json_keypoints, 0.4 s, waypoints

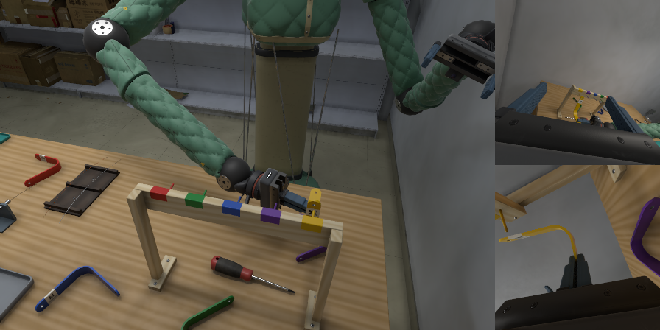R 860 17 146, 47 88 -5, -19 4 -98, 3. L 764 273 423, 83 -56 -7, -52 -81 29, 110. Camera 1383 -96 673, -79 -4 -61, -5 100 0
{"right": {"points": [803.6, -88.1, 152.7, 862.5, 16.9, 157.6, 858.1, 17.9, 134.7]}, "left": {"points": [664.8, 339.5, 431.5, 730.4, 220.2, 441.5, 797.8, 325.1, 404.4]}}

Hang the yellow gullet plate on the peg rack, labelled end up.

{"right": {"points": [814.4, -89.2, 150.8, 873.1, 15.9, 154.2, 869.4, 16.8, 134.6]}, "left": {"points": [665.1, 339.4, 431.3, 730.7, 220.1, 441.3, 798.1, 324.9, 404.2]}}
